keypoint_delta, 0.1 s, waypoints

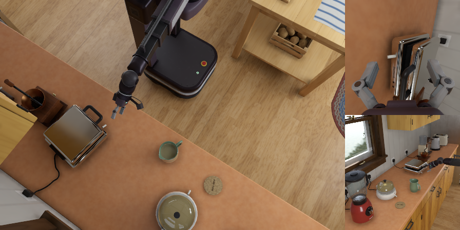R -268 1207 356, -38 58 -72, -27 -81 -52, 70. Camera 1319, -1 96 29, 100 1 0

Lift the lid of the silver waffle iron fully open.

R500514501499498498500497499
